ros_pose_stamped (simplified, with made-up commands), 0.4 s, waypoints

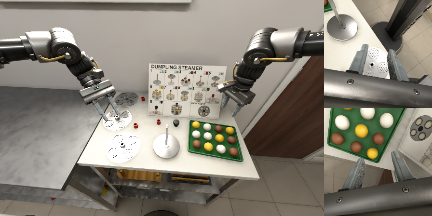R 569 -259 170, 0 0 -100, 86 50 0, 50. L 439 230 225, -48 -52 -71, -73 68 0, 37. Base. Camera 130 7 583, 71 7 -70, 9 -100 0
right_pose: {position: {x: 0.5695, y: -0.2588, z: 0.1696}, orientation: {x: 0.498, y: 0.867, z: -0.001, w: 0.002}}
right_gripper: {position: 0.0503}
left_pose: {position: {x: 0.4394, y: 0.2301, z: 0.2252}, orientation: {x: 0.370, y: -0.846, z: 0.155, w: 0.351}}
left_gripper: {position: 0.0375}
base: {forward: 0.0000, left: 0.0000, turn_left: 0.000}

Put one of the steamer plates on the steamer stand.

right_pose: {position: {x: 0.5706, y: -0.2580, z: 0.0660}, orientation: {x: 0.498, y: 0.867, z: -0.001, w: 0.002}}
left_pose: {position: {x: 0.4428, y: 0.2513, z: 0.1016}, orientation: {x: 0.442, y: -0.811, z: 0.183, w: 0.336}}
base: {forward: 0.0001, left: 0.0000, turn_left: 0.000}
